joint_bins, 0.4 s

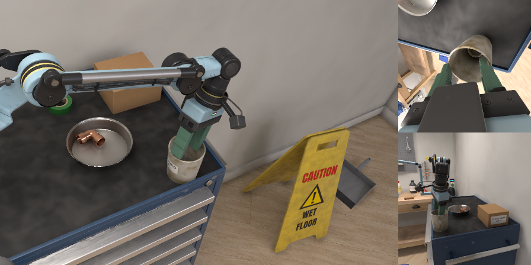R joints 5 58 100 -8 109 -114, 486 -71 1056, -33 -10 -94, 90 28 -34, 56. Camera 75 -550 1784, 46 51 -73, 83 -53 16

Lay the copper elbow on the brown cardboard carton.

123 95 121 133 121 136 109
